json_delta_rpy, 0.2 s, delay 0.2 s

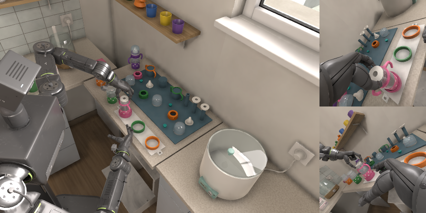R 316 231 93, -64 76 -14, 77 64 0, 81, tips 13 -10 103, 18 89 104, 3 90 105, -11 90 102, -24 88 86. L 317 429 125, 0 0 -100, -99 -17 0, 39, tips 13 -13 105, 20 -64 105, 6 -64 105, -9 -36 47, -18 -35 43. Base. Camera 495 -493 1028, 1 70 -72, 100 4 5

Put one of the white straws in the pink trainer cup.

{"left": {"rotation": {"roll": 0.0, "pitch": 0.0, "yaw": -0.3}, "grip": 0.46, "thumb": {"thumb_x": -0.8, "thumb_y": 10.2, "thumb_z": 1.0}, "index": {"index_x": 0.4, "index_y": -5.0, "index_z": 0.9}, "middle": {"middle_x": 0.0, "middle_y": -5.2, "middle_z": 1.4}}}
